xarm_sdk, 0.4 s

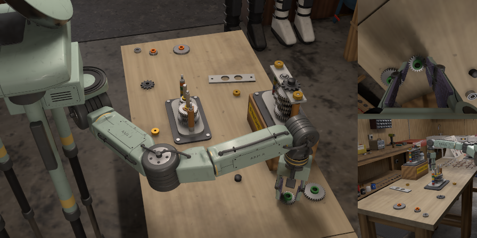R 761 -321 34, 0 0 -100, -86 51 0, 42. Base. Camera 338 -1033 1054, 11 73 -68, 98 -19 -4
arm.set_servo_cartesian([760.5, -320.8, 33.7, -179.9, 0.1, -120.9])
arm.set_gripper_position(296)
base.move(0.0, 0.0, 0.0)

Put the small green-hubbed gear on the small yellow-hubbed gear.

arm.set_servo_cartesian([760.5, -320.8, 29.3, -179.7, 0.3, -120.9])
arm.set_gripper_position(83)
base.move(-0.2, 0.1, 0.0)
